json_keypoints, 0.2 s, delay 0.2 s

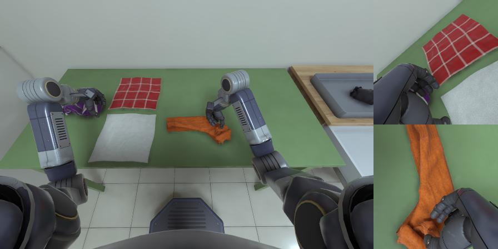R 469 -139 866, -34 -32 -89, 65 60 -46, 29, tips 15 25 124, 21 69 125, 4 69 125, -13 69 121, -28 71 109. L 508 374 932, 0 0 -100, -100 0 0, 52, tips 15 -14 124, 21 -80 125, 4 -80 125, -13 -81 122, -27 -83 109. Base. Head 0 56. Camera 105 1 1411, 56 0 -83, 0 -100 0
{"right": {"points": [509.6, -101.6, 972.1, 453.4, -154.2, 876.8, 485.1, -124.7, 854.3], "thumb": [15.2, 24.9, 124.3], "index": [21.1, 68.6, 125.1], "middle": [4.3, 68.7, 125.4], "ring": [-12.6, 69.2, 121.3], "little": [-27.8, 70.9, 109.4]}, "left": {"points": [508.2, 375.0, 1051.8, 471.8, 374.6, 931.9, 543.7, 374.4, 931.7], "thumb": [15.1, -13.6, 124.0], "index": [21.1, -80.4, 125.1], "middle": [3.7, -80.3, 125.2], "ring": [-12.6, -80.6, 121.5], "little": [-27.3, -82.8, 109.5]}, "base": [0.0, 0.0, 0.000], "head": [-0.001, 0.978]}

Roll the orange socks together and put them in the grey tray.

{"right": {"points": [487.7, -122.6, 995.5, 447.8, -159.9, 885.9, 482.3, -127.8, 873.2], "thumb": [15.2, 25.0, 124.3], "index": [21.1, 68.6, 125.0], "middle": [4.3, 68.5, 125.3], "ring": [-12.6, 68.7, 121.4], "little": [-27.6, 70.3, 109.3]}, "left": {"points": [508.2, 374.8, 1051.9, 471.6, 374.4, 932.0, 543.8, 374.2, 931.7], "thumb": [15.2, -13.1, 123.7], "index": [21.1, -81.4, 124.5], "middle": [3.7, -80.7, 124.6], "ring": [-12.7, -80.8, 121.1], "little": [-27.2, -83.0, 109.4]}}
